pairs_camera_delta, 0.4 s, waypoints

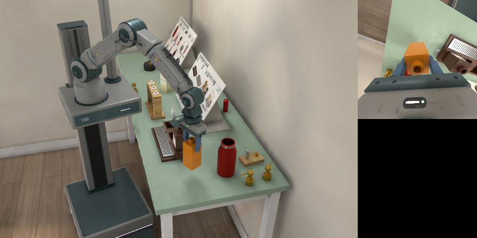R 54 107 1487, 1 84 55, -66 -41 63, 56. Base. Camera 1077, -1 -84 -55

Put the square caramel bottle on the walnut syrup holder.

position x=-10 y=-79 z=-12 rotation rx=+0.0 ry=-21.7 rz=-14.3 grip=-10 | base forward=+0 left=+0 turn_left=+0.0
